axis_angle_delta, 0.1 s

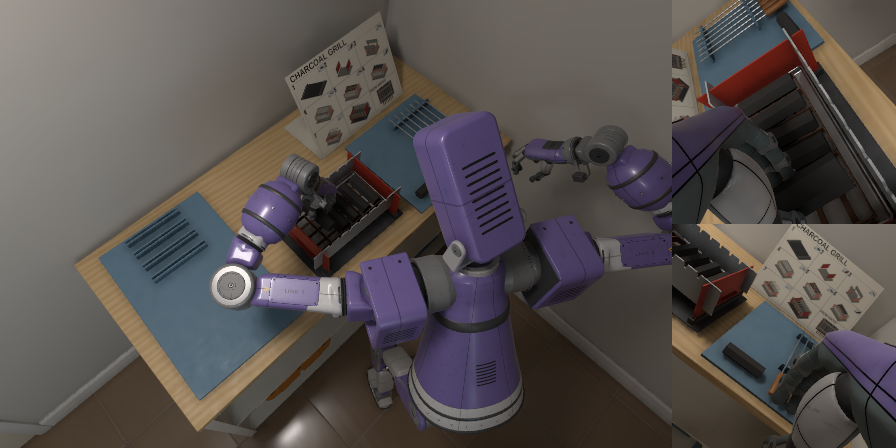R 321 -287 252, 0 0 -100, 82 57 0, 28, tips 15 25 124, 23 69 125, 6 68 125, -10 40 66. L 376 268 173, -18 26 -95, -53 78 32, 26, tips 15 -26 124, 23 -67 126, 7 -67 125, -10 -42 58. Base. Camera -192 372 1222, 44 -12 -89, -24 -97 1

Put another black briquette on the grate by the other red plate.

right position: 0.0 0.0 0.0; rotation: -0.98 0.21 -0.01 0.1; gripper: 2.8; thumb: 0.0 0.0 0.0; index: 0.0 0.0 0.0; middle: 0.0 0.0 0.0; ring: 0.0 0.0 0.0
left position: -0.7 2.0 -0.2; rotation: 0.00 0.00 -1.00 5.0; gripper: 1.2; thumb: 0.1 -0.9 -0.2; index: -0.1 0.4 -0.1; middle: 0.0 0.4 -0.1; ring: 0.0 0.1 0.1
base: 0.0 0.0 0.0
